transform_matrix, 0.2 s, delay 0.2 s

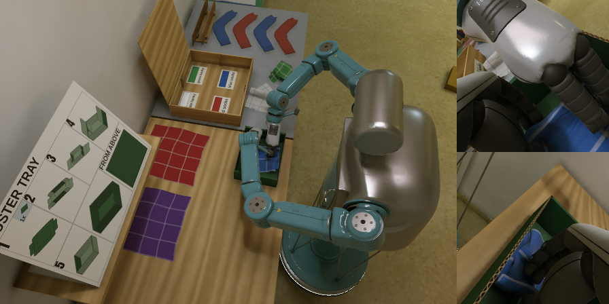R 374 -164 28, 0 1 -100, -3 100 1, 26, tips 15 26 125, 21 68 125, 4 67 125. L 447 -160 30, 0 -2 -100, -2 100 -2, 27, tips 15 -26 124, 21 -67 125, 4 -69 125. Base. Camera 358 618 1256, 13 -50 -85, -97 -25 0
right matrix: -0.999 -0.032 -0.001 0.374 -0.032 0.999 0.013 -0.164 0.000 0.013 -1.000 0.028; gripper: 0.026; thumb: 0.015 0.026 0.125; index: 0.021 0.068 0.125; middle: 0.004 0.067 0.125
left matrix: -1.000 -0.024 0.003 0.447 -0.024 1.000 -0.017 -0.160 -0.002 -0.017 -1.000 0.030; gripper: 0.027; thumb: 0.015 -0.026 0.124; index: 0.021 -0.067 0.125; middle: 0.004 -0.069 0.125
base: 0.000 0.000 0.000

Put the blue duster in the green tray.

right matrix: -0.999 -0.032 0.000 0.374 -0.032 0.999 0.013 -0.164 -0.001 0.013 -1.000 0.035; gripper: 0.029; thumb: 0.015 0.024 0.125; index: 0.022 0.070 0.126; middle: 0.005 0.070 0.125
left matrix: -1.000 -0.024 0.002 0.446 -0.024 1.000 -0.017 -0.160 -0.002 -0.017 -1.000 0.036; gripper: 0.029; thumb: 0.015 -0.025 0.125; index: 0.021 -0.069 0.125
